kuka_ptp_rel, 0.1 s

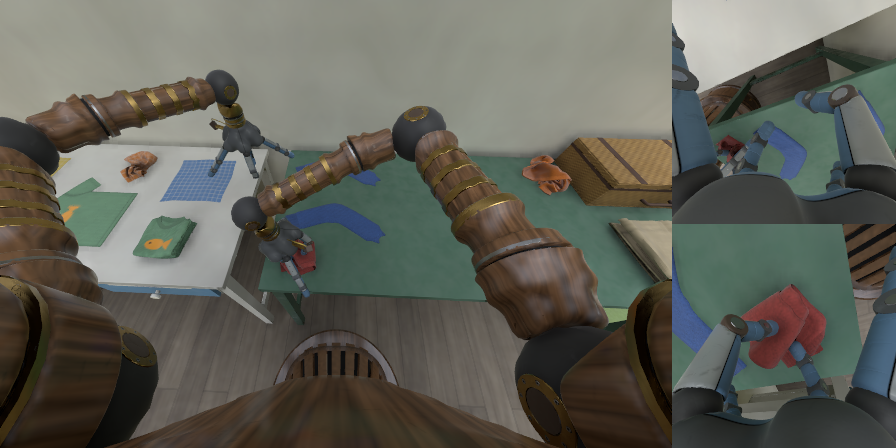R joints -4 88 -110 106 82 -86 1, 448 141 845, 9 -24 -97, -34 90 -26, 29, tips 0 -25 179, 145 0 158, 0 24 179, -145 0 158. L joints 49 92 -98 90 92 -82 -118, 747 313 964, 0 0 -100, 94 35 0, 51, tips 0 35 179, 146 0 157, 0 -35 179, -146 0 158. Torso joints 315. Base. Head 0 56. Camera 109 4 1547, 55 0 -83, 1 -100 0

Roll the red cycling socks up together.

R: PTP_REL {A1 1.40, A2 -0.39, A3 0.53, A4 0.82, A5 -0.45, A6 1.40, A7 -0.57}
R: GRIP(23.4)
R: SET_thumb({thumb_x 0.0, thumb_y 2.3, thumb_z -1.0})
R: SET_index({index_x -1.7, index_y 0.0, index_z 1.7})
R: SET_middle({middle_x 0.1, middle_y -4.1, middle_z -1.6})
R: SET_ring({ring_x 3.0, ring_y 0.0, ring_z 2.3})
L: GRIP(50.8)
